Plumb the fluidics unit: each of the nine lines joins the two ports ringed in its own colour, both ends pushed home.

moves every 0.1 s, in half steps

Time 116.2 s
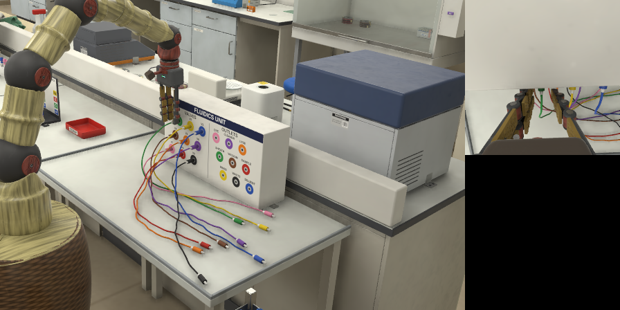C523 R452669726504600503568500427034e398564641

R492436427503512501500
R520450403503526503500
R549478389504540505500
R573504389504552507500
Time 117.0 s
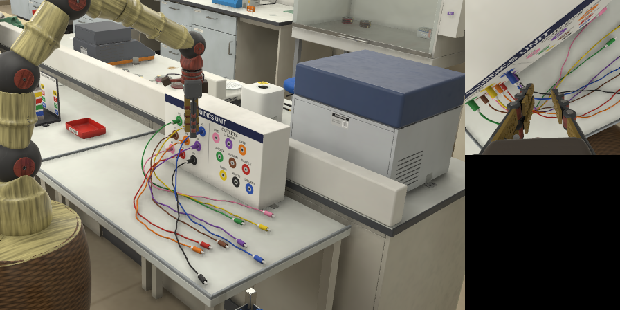C523 R475666686502600510513510401034e399556619

R585522394507558502500
R585524396506558500500
R585524396508558499500
R585522396508558497500
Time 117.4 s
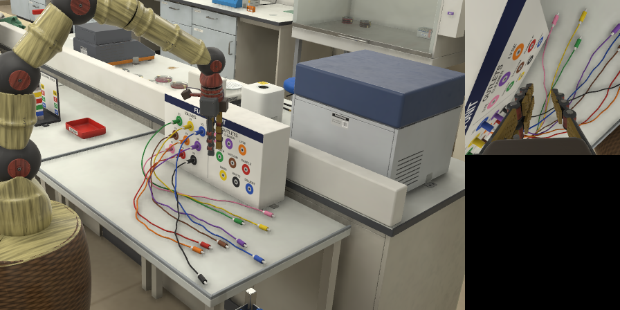C523 R493671665505599515472515405034e405557612

R585522396508556497500
R584524398505554496500
R586532404505550496500
R590550422503536497500
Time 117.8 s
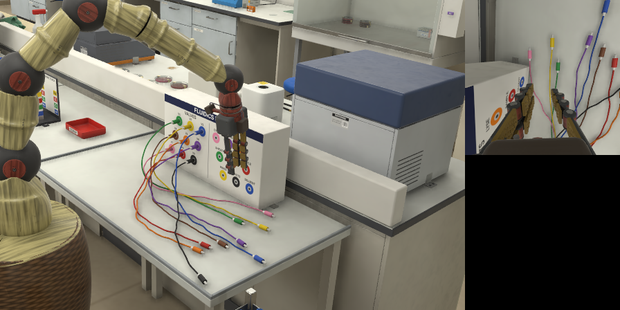C523 R511678645511598516440520423034e413560606

R589570445501520497500
R583590483
R570602515499502496500
R556602536
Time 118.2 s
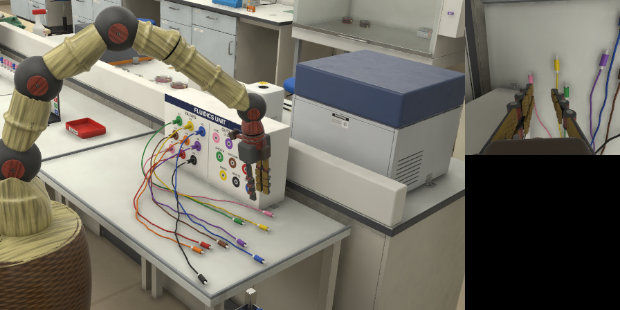C523 R527697642513598516435520427034e430572607

R543588540
R528562533
R518536521
R506514511
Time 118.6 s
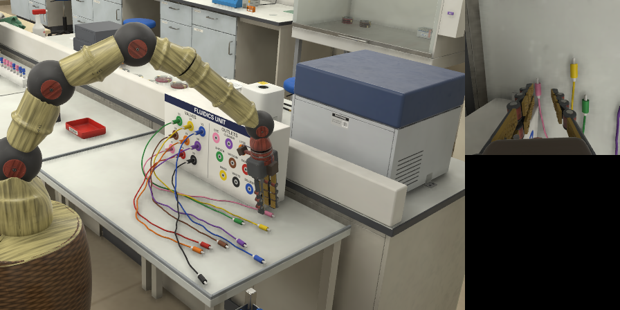C523 R533709648513598515435520426034e440581612

hold
hold
hold
hold
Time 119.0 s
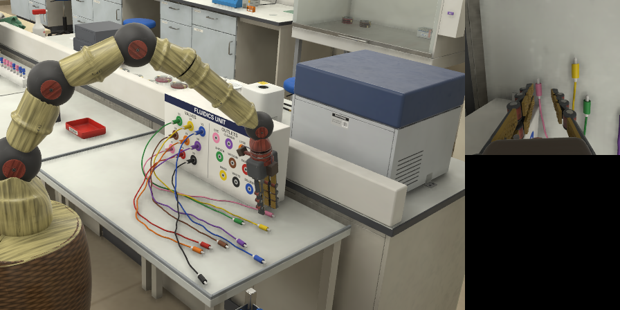C523 R533709648514598516436521426034e440582612

hold
R497496503
hold
hold
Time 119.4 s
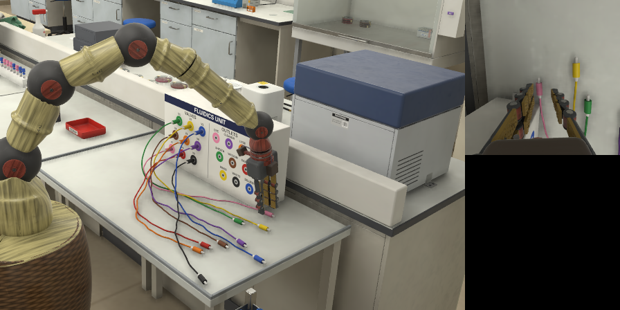C523 R533709649514598516436521426034e440582612

R496496501
hold
R496496501500500500485
R500498500
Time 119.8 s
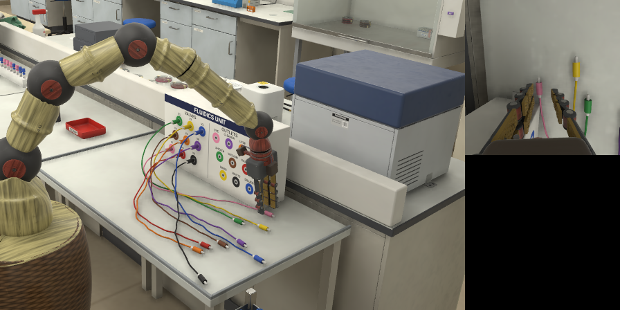C523 R533709649514598516436521426034e440582612

R504500501
R506502500
R506504500500498500500
R506504500
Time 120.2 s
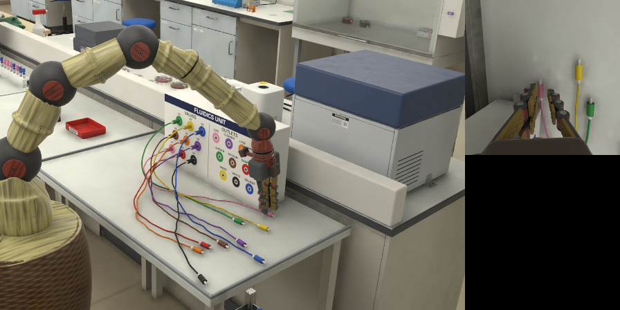C523 R535710649513598516436521426019e442583613

R507504502
R505502503
R501504502
R498506501
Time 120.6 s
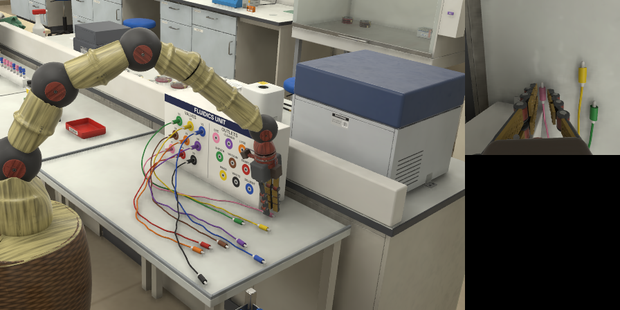C523 R536712649513598516436521426019e443585613

R498508501
R499506503
R499506503
R498504501
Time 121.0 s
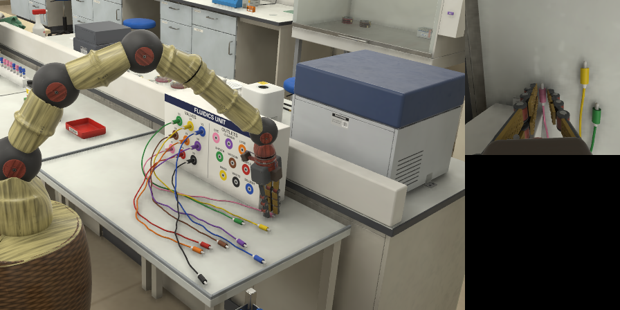C523 R536714650513598516436521426019e444586613

R498504501
R500502500
R498504501
R498496501
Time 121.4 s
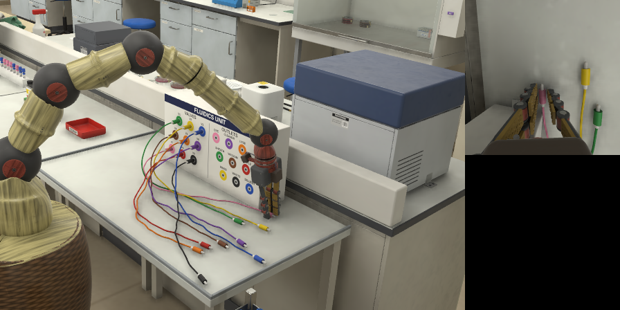C523 R537715650513598516436521426019e445587614

hold
hold
hold
hold
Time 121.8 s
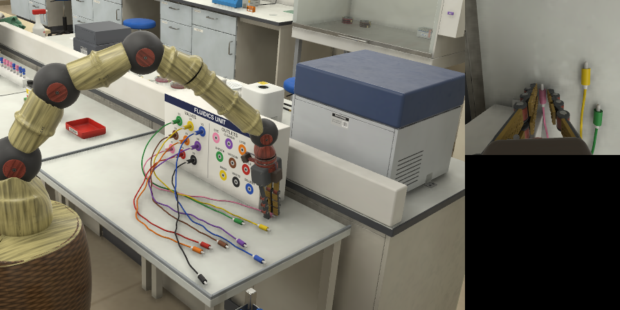C523 R537715650513598516436521426019e445587614

hold
R497496499500500500481
hold
hold
